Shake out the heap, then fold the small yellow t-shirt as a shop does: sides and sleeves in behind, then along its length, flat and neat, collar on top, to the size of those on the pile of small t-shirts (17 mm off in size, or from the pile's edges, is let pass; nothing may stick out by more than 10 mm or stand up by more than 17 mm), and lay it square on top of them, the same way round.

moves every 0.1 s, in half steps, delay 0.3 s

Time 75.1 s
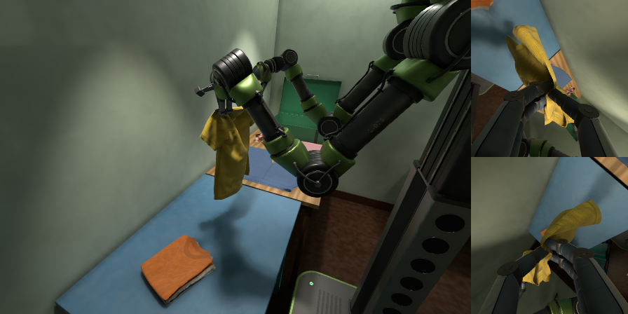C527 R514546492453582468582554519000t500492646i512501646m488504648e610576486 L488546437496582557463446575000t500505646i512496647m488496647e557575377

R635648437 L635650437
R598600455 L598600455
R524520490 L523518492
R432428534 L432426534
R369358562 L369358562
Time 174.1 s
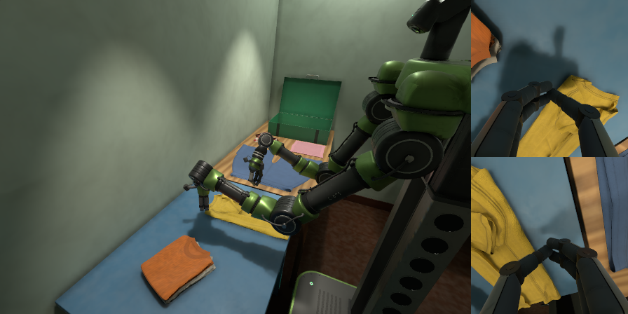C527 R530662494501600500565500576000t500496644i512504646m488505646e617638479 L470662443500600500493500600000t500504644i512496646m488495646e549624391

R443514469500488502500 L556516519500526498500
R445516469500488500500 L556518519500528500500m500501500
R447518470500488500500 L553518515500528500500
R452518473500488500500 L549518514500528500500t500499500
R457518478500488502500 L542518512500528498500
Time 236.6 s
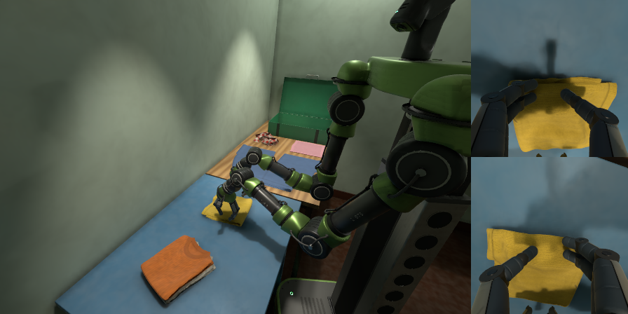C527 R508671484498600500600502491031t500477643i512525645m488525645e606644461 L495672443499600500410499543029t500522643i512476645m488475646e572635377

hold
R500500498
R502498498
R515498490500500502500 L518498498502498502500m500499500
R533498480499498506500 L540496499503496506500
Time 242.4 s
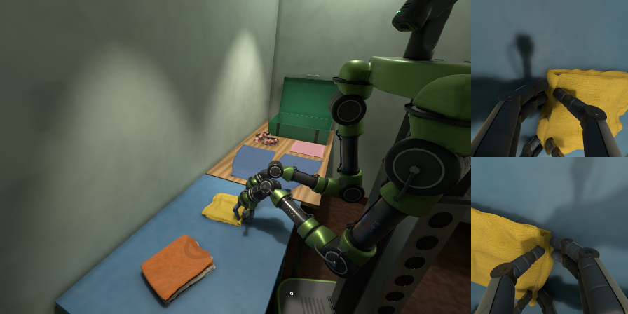C527 R523680474481598500598519500007t500484646i512508647m488508647e634640454 L513680444481598506407480530007t500515646i512491648m488492648e589641366

Rt500510496i500491495m500492496 Lt500483493i500514493m500512493
Rt500521491i500483491m500485492 Lt500474487i500521489m500519489
Rt500529484i500477486m500479487 Lt500471484i500523487m500521488
Rt500528485i500478487
hold
R502502500
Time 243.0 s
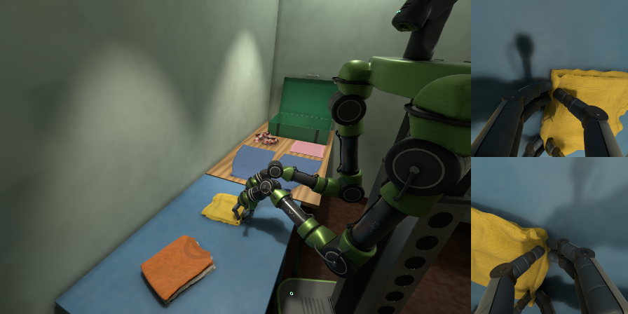C527 R523680473481598500598519500001t500485645i512503647m488503646e634640454 L513680444481598506407480530002t500515645i512495647m488496646e589642366

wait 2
R498494500502500500500 L500496500
R496488502 L500490500
R494478501504500500500 L498482502
R494472501t500524487 L496474502
R494468501504500500500 L496468502500500498500
R494464501m500481489 L496464502
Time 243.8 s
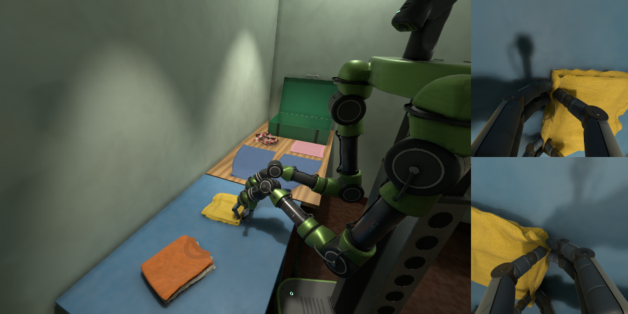C527 R522679474481598501598519500000t500488643i512503647m488502646e633640454 L512679444481598506407480530001t500514645i512496647m488497646e589641366

R492460503 L494460501
R492454503 L492454501500500502500
R490450503502502500500 L490448503
R490444503502502502500 L490444503
R488444503 L488444503500500502500
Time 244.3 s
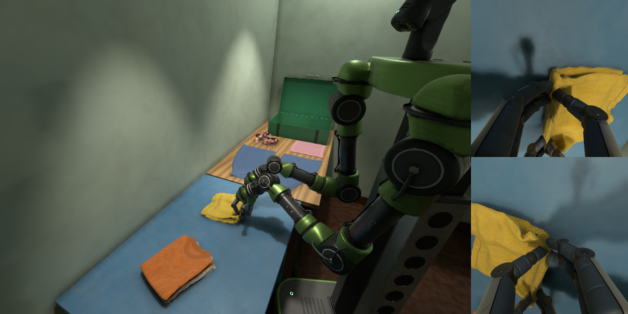C527 R520672474481598503598519501000t500488643i512503647m488502646e631641455 L511673445483598506407482530000t500513644i512496647m488497646e587641368

R488442503 L485442504
R485444504500498502500 L485444504
R483446504 L483444504502500502500
R481446506502498502500 L481446504
R479446506502498502500 L479448504
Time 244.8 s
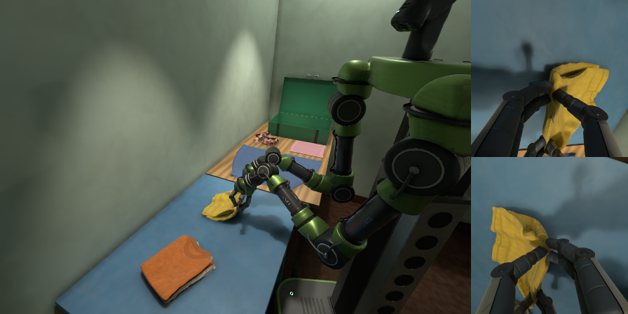C527 R518661475480598503598520500000t500488643i512503647m488502646e624642456 L508661446481598506407480531000t500513644i512496647m488497646e584639372

R477448507 L477446507500500502500
R477450507500498502500 L477450507500500502500
R483464504 L485464504
hold
hold
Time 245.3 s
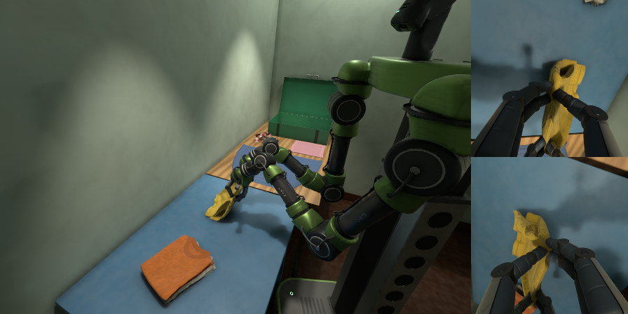C527 R513649477478598504598522501000t500488643i512503647m488502646e614644459 L504649447480598506407479530000t500513644i512496647m488497646e579637378

hold
hold
hold
hold
hold
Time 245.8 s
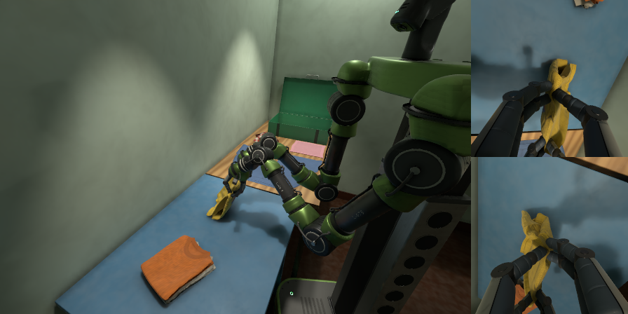C527 R511645477478597503598522502000t500488643i512503647m488502646e609644460 L502645448480598506407479530000t500513644i512496647m488497646e577635380

R496482502 L494482501502500502500
R488466503 L486466502
R481454504 L479454506
R481454504 L479454506
R483456504 L481456504
R486456502 L484454502500500502500
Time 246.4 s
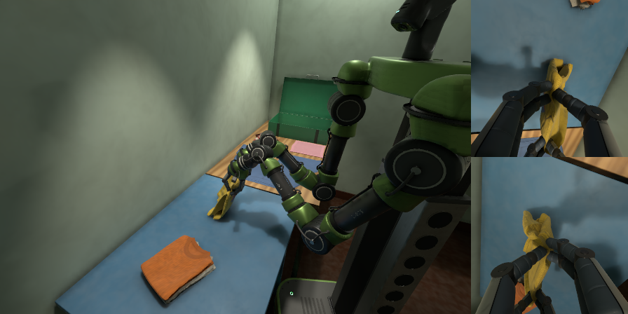C527 R509641478478597503597522502000t500488643i512503647m488502646e607644460 L500642449479597507407478530000t500513644i512496647m488497646e576635381

R486456502502500502500 L488456503502498502500
R486456502 L488456503
R485456504 L488456503502496502500
R485458504 L488456503
R488460503500500502500 L490460503500496502500
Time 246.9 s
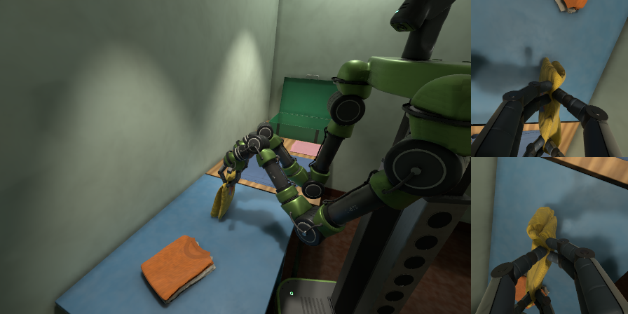C527 R505632479477597503597523502000t500488643i512503647m488502646e595643463 L496632450478597507407477530000t500513644i512496647m488497646e570631386

R488462503 L492462501
R492466501 L494468499500498502500
R492470501500500502500 L498472498500496502500
R494476497500496502500 L500478496502490502500
R495480495500492502500 L505480495502484502500
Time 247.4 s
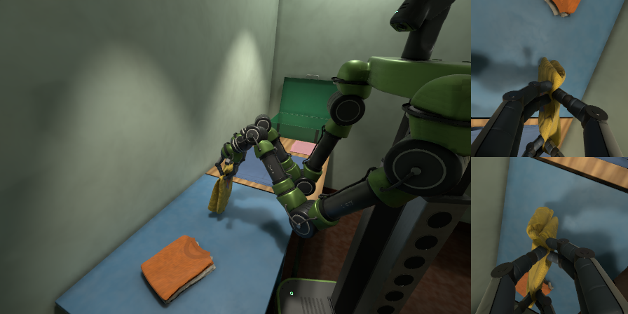C527 R502623480476597504597524502000t500488643i512503647m488502646e586641465 L493623451477597507407476528000t500513644i512496647m488497646e566627390

R495484491500490502500 L509482489502480502500
R495484489498490502500 L516484486500478502500
R494486485498490502500 L519486480500476502500
R494486483498490502500 L521486478500476502500
R494490481500490500500 L521490476500478500500t500474486
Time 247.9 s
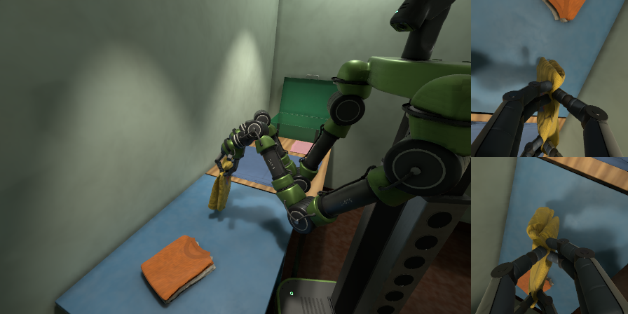C527 R500619480475597502597525506000t500488643i512503647m488502646e580639467 L493619450475597506405475520000t500513644i512496647m488497646e565625393

R492490479500490500500 L523492477500478500500
R492492479498490502500 L523494479500478500500
R492494479498490502500 L521494480498476502500
R494496481498486502500 L520496484498476502500
R494498483500484502500 L518496486498476502500
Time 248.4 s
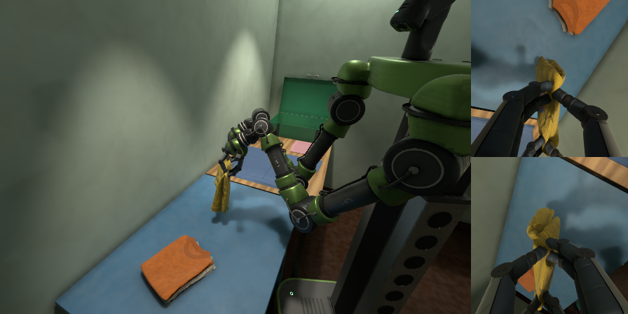C527 R498617476475597499596525513000t500488643i512503647m488502646e577638467 L497617446474597501403474501000t500513644i512496647m488497646e567626394

R494498483500482502500 L518498488500476500500
R494498483500480502500 L518498488500476500500
R492498481498480500500 L518500488500476500500
R492498483498480500500 L518500488500474502500
R492498483498482500500 L518500488500474502500
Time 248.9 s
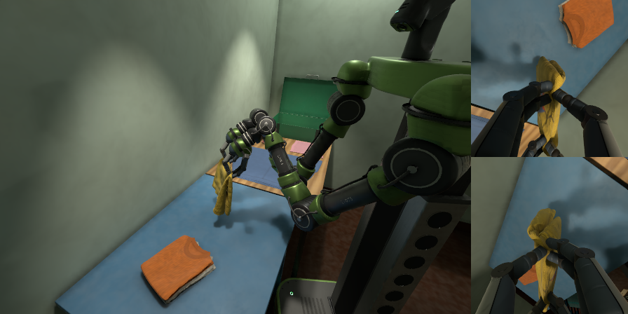C527 R496616473474596495593527524000t500488643i512503647m488502646e576638468 L501616442474596495405473484000t500513644i512496646m488497646e569625395

R492500483500482502500 L517500490500476502500
R492500481500482502500 L517500490500476500500
R492500481500480502500 L517500490500476500500
R492498481498480502500 L517498490500474500500
R492500481498482500500 L517500492500476502500
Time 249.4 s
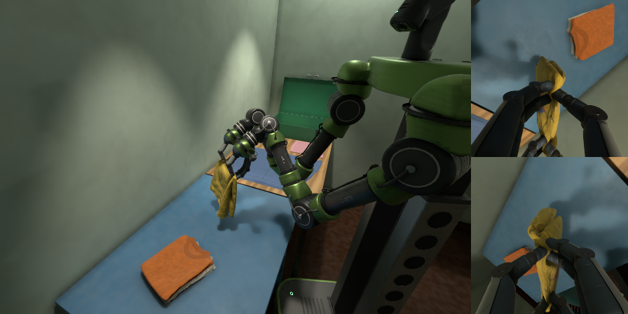C527 R494617469475596490589527537000t500488643i512503647m488502646e574637468 L504617440474596490410472466000t500513644i512497646m488497646e570625397

R495498487498488500500
R499498492 L506500497498492500500
hold
hold
hold
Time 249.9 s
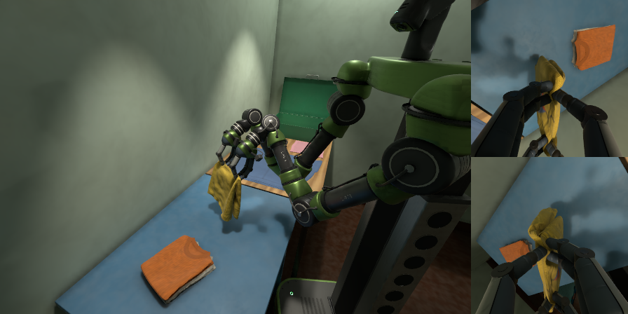C527 R492617465476596486583528548000t500488643i512503647m488502646e572636469 L507617439475596486417471452000t500513644i512497646m488497646e571624399

hold
hold
hold
L502498498502500500500
hold
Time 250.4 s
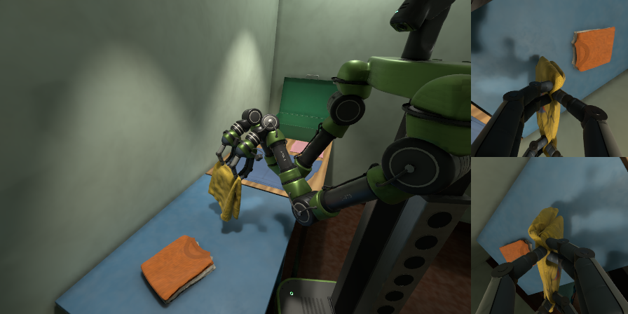C527 R492617465476596486583528548000t500488643i512503647m488502646e572636469 L507617439476596485417472452000t500513644i512497646m488497646e570624399

hold
hold
hold
B500500501
B503500510
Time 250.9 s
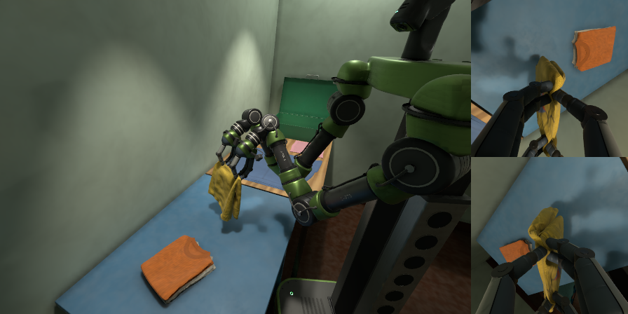C527 R492617465476596486583528548000t500488643i512503647m488502646e572636469 L507617439476596486417472452000t500513644i512497646m488497646e570624399

B508501526
B513503544
L497500493500500500500 B516504557
B518504564
R503498497 B519504564
B517503557
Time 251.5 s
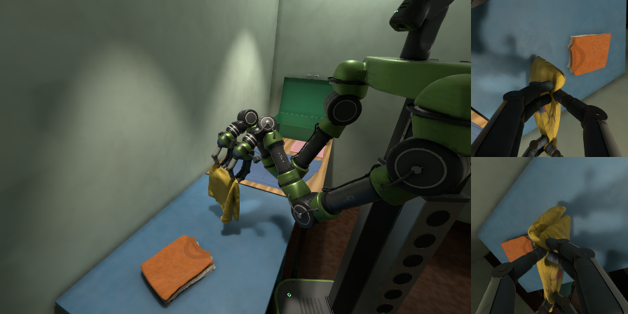C527 R488616459476596485581528552000t500488643i512503647m488502646e565636465 L504617434476596485420472448000t500512644i512497646m488497646e568624395

B512502543
B506501525
hold
hold
hold
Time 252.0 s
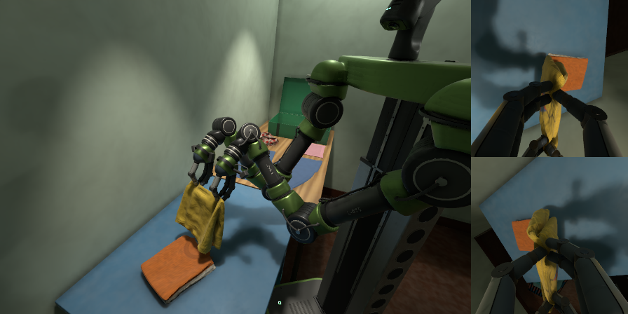C527 R468617423481596480567527569000t500488643i512503647m488502645e544636449 L490617402481596480433472431000t500512644i512497646m488497646e562624382

hold
hold
hold
hold
L504498500
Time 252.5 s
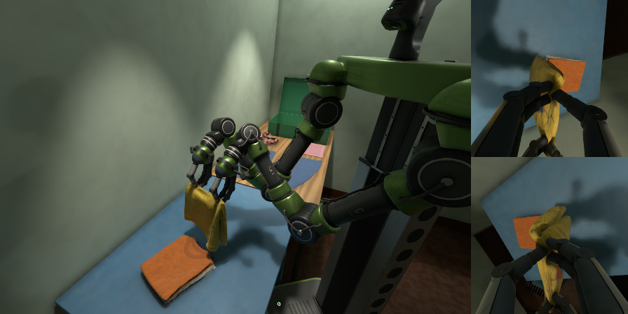C527 R468617422481596480566528570000t500488643i512503647m488502645e543636448 L491617401481596479435472430000t500512644i512497646m488497646e562624381

hold
hold
hold
hold
hold
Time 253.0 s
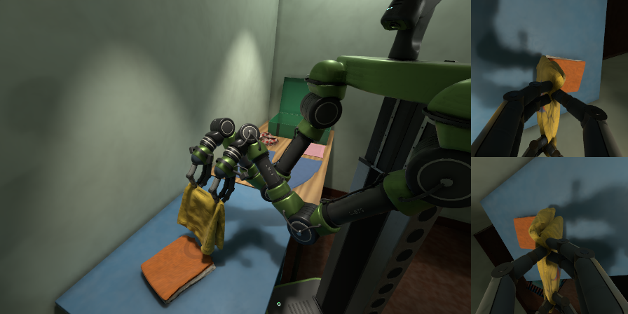C527 R468617422481596480566528570000t500488643i512503647m488502645e543636448 L490617401481596479435472430000t500512644i512497646m488497646e562624381

hold
hold
hold
hold
hold
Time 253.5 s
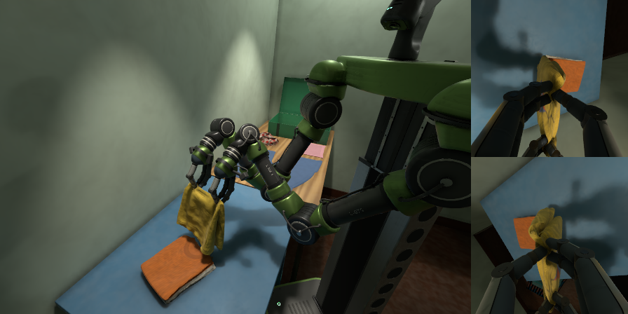C527 R468617422481596480566528570000t500488643i512503647m488502645e543636448 L490617401481596479435472430000t500512644i512497646m488497646e562624381

hold
hold
hold
hold
hold
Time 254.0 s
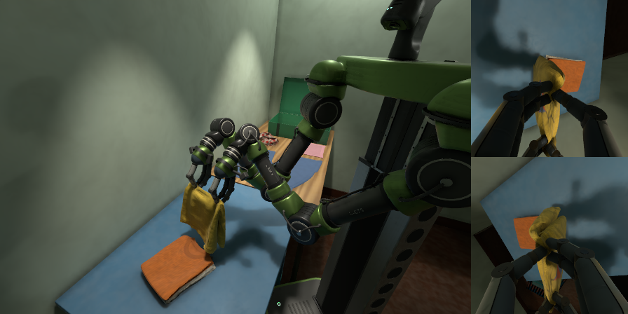C527 R468617422481596480566528570000t500488643i512503647m488502645e543636448 L490617401481596479435472430000t500512644i512497646m488497646e562624381

hold
hold
hold
R495504491501502498500 L495504491
R488510484503504499500 L488510482503500499500
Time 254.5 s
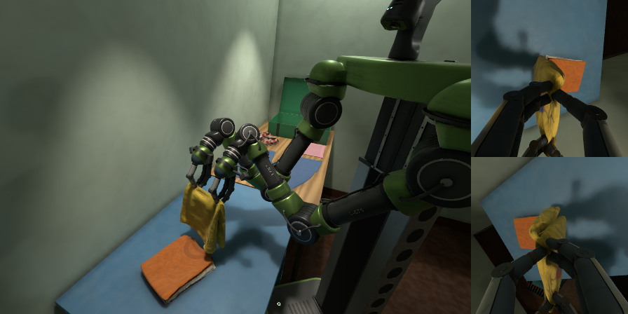C527 R468617422481596480566528570000t500488643i512503647m488502645e543636448 L490617401481596479435472430000t500512644i512497646m488497646e562624381

R482514477503506497500 L483516475503500497500
R481516474 L481516474503500497500
R481518474503506497500 L483518475503500497500
R481518474 L482518477503500497500
R482518477503506497500 L482520477503500497500
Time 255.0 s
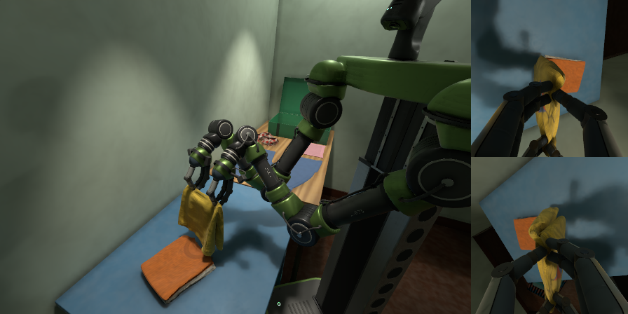C527 R466618420482596481567526569000t500488643i512503647m488502645e543636447 L488619399482596480434473430000t500512644i512497646m488497646e561624379

R482520477504504495500 L481520474504500495500
R480522476504504495500 L483520475506500496500
R481522474504504495500 L481522474506500496500
R481522474504504495500 L481524474506500496500
R481524474504504495500 L481524474506500496500
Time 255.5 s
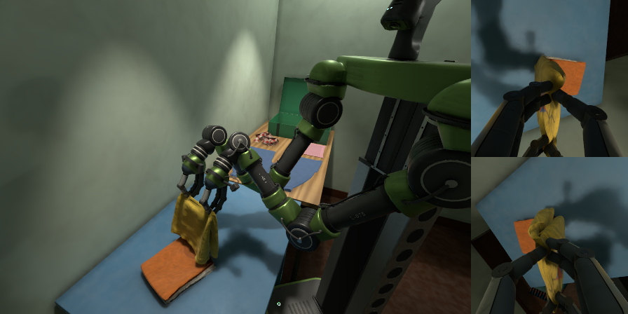C527 R461623414484597484571523567000t500488643i512503647m488502645e542635444 L483623394485597483433477429000t500512644i512497646m488497646e560625376

R481526474504504495500 L481526474506500496500
R479526473506504496500 L479526473506500496500
R477528472506504496500 L478530471504500495500
R476530470507504494500 L478532471507500494500
R475534472507504494500 L476534470507500494500
